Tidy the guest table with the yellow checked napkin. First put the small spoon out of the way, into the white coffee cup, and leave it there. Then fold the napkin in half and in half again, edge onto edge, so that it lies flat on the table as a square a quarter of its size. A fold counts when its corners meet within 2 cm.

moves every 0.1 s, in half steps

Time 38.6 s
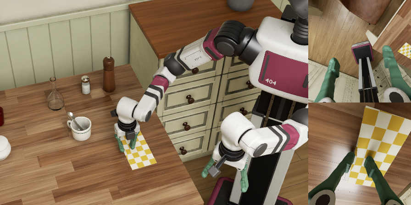C544 R490878572500600500593500537025e532806615 L561788468500600500408500540100e614750491

R500460500500492500500
R500450500500480500500
R504462502500456500500
R508480503500434500500
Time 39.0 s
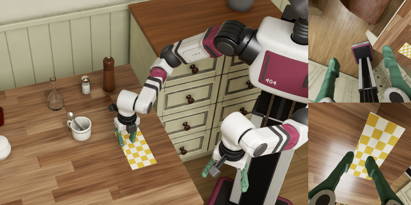C544 R490869573500600500584500554032e529801619 L561788468500600500408500540100e614750491

R508490503500426500500
R508492503500424500500
R510492503500424500500
R510490503500424500500
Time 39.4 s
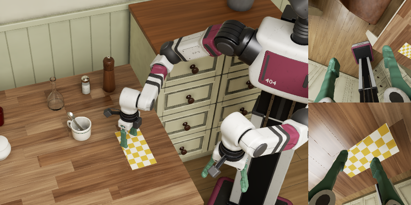C544 R492867573500600500541500591055e529799622 L561788468500600500408500540100e614750491

R510490505500424500500
R510490505500424500500
R508492503500432500500
R506492501500442500500
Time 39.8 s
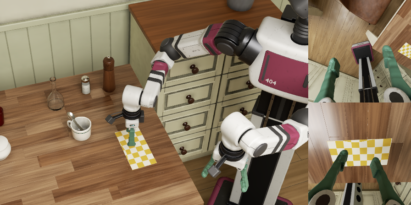C544 R494865574500600500485500599055e528797624 L561788468500600500408500540100e614750491

R504494502500458500500
R504496502500474498500
R502498500500488498500
R500500500500496500500
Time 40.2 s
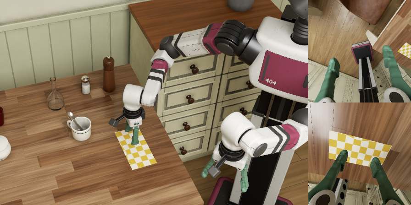C544 R495864574500600500463500593055e528796625 L561788468500600500408500540100e614750491

hold
hold
R504508500500500500525
R506516503
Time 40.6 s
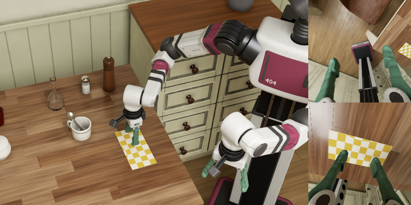C544 R495866575500600500463500593055e529796625 L561788468500600500408500540100e614750491

R506520503
R508522503
R508524503500498500500
R508524503
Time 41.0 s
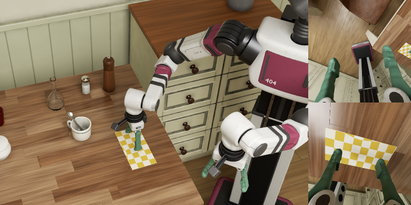C544 R496871575500600500462501592080e532801624 L561788468500600500408500540100e614750491

R508524503
R508524501
R508524501
R506524503500498500500
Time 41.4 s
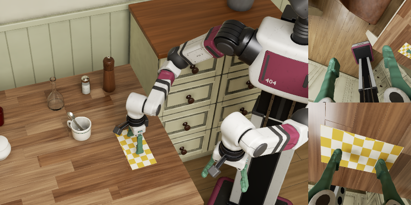C544 R498876576501600500462500592080e536805622 L561788468500600500408500540100e614750491

R504522502
R502520500
R500516500
R500512500
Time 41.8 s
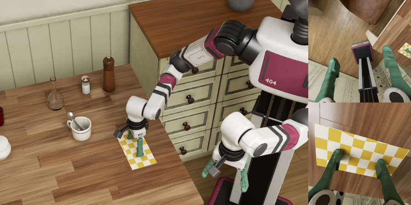C544 R498881576500600500461500592080e538808620 L561788468500600500408500540100e614750491

R502506500500504502500
R504504500500508500500
R504504502500512498500
R504504502500518500500
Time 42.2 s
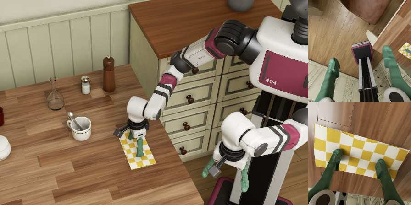C544 R499881576500600500467500595080e539808620 L561788468500600500408500540100e614750491

R508504505500526500500
R512504505500532500500
R512504505500534500500
R511504507500536498500
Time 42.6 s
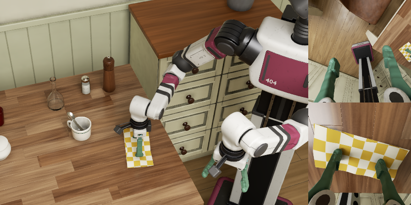C544 R501881577500600500490500600080e540808621 L561788468500600500408500540100e614750491

R511504507500538498500
R511504507500540500500
R511504507500538500500
R511504507500538498500
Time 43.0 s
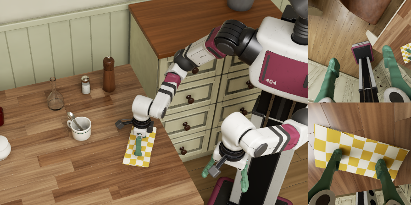C544 R503881578500600500519500598080e542808623 L561788468500600500408500540100e614750491

R511504507500538498500
R512504505500538500500
R512504505500538500500
R513504507500538500500
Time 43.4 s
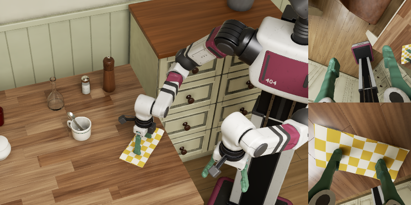C544 R505881579500600500545500589080e544809624 L561788468500600500408500540100e614750491

R513504507500538500500
R511504507500538498500
R511504507498538498500
R511504507500538500500
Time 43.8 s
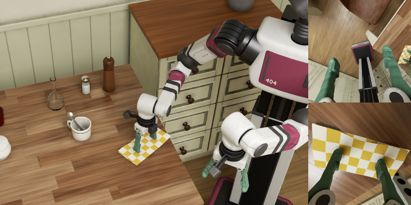C544 R508881580500600500569500573080e545808626 L561788468500600500408500540100e614750491

R511504507500538500500
R514504505500538500500
R514504505500538500500
R512504505500534500500
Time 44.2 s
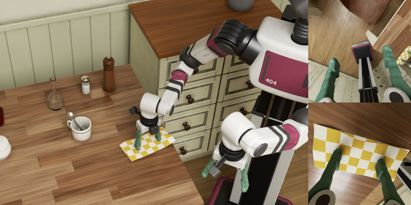C544 R510881581500600500586500551080e548809627 L561788468500600500408500540100e614750491

R508504505500528500500
R506504505500524500500
R506504503498516500500
R504504502498510500500
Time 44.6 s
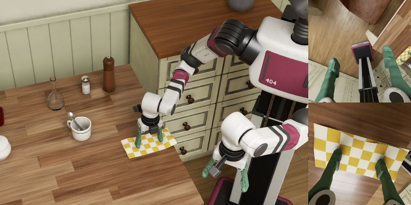C544 R511881582500600500592500538079e549809628 L561788468500600500408500540100e614750491

R502498502
R502488500
R500474500
R504466502500500502460
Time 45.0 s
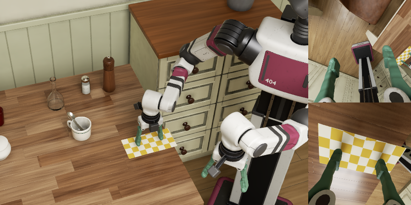C544 R511877582500600500593501537080e548807630 L561788468500600500408500540100e614750491

R523478510497500508460
R545494516492500517460
R564502524490500525500
R574504529489500529462
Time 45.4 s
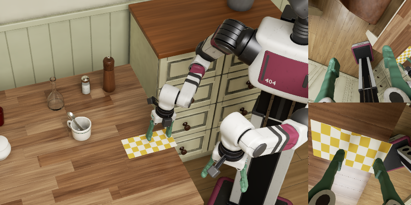C544 R522875586485599494592516536064e564807636 L561788468500600500408500540100e614750491

R570502527489500527500
R560502522490500523500
R541502516492500517500
R523502510497500512500
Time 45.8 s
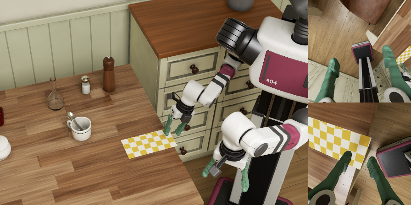C544 R534875591469594487588533535038e594806635 L562788468500600500408500540100e614750491

R512502505
R504502502
hold
hold
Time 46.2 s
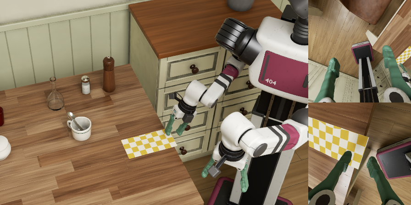C544 R535876591468594487587534535038e598805634 L561788468500600500408500540100e614750491

R498510500
R496522500
R496526500
R498526500
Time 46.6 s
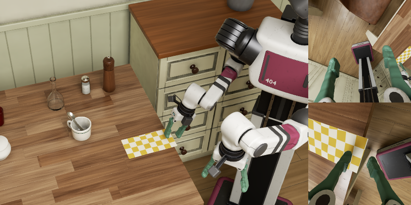C544 R534880591468594487587534535038e597806633 L561788468500600500408500540100e614750491

R500520500
R500514500
hold
hold
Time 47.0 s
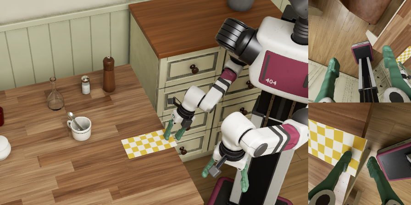C544 R534883591468594487587535535038e596807632 L561788468500600500408500540100e614750491

R500502500500500500490
hold
hold
hold
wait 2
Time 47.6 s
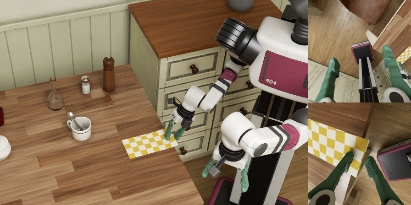C544 R534882591467594487587535535029e596807632 L561788468500600500408500540100e614750491

hold
hold
R502504502500500498491
R498504500500500500500
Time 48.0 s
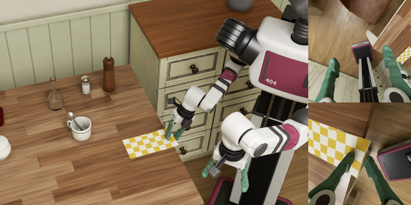C544 R533882590467593487587536535022e596807632 L561788468500600500408500540100e614750491

R496504500500502500491
R494504499500502500500
R494504499500500498496
R494502499
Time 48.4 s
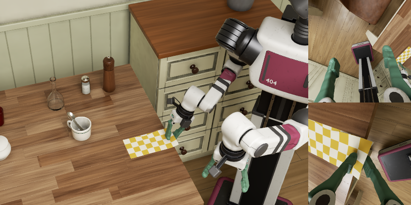C544 R532882590467593486587536534013e595808632 L562788468500600500408500540100e614750491

R494502499503500494497
R494502497505500486493
R496500500508500477495
R498500500511500471500
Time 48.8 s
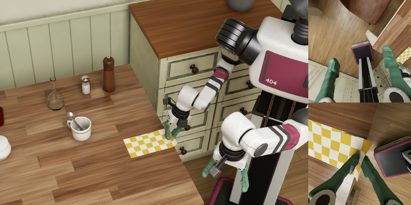C544 R531882590478597491590524536003e588808634 L561788468500600500408500540100e614750491

R500500500513500471500
R498500500513500471495
R496500498511500473500
R494500497508500483500
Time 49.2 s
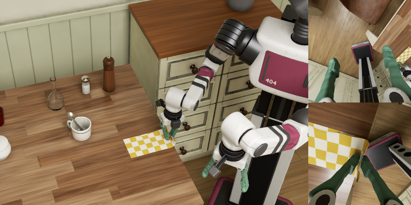C544 R531881590497600499593503537002e573809635 L561788468500600500408500540100e614750491

R494502497503500492500
R498502500500500496500
R498500500
R494486497500500502500
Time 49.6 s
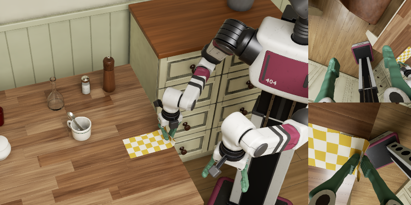C544 R530881589500600500593500537002e569809634 L561788468500600500408500540100e614750491

R486468495498500504500
R471444489497500508500
R455428482495500510500
R434442474495500512500
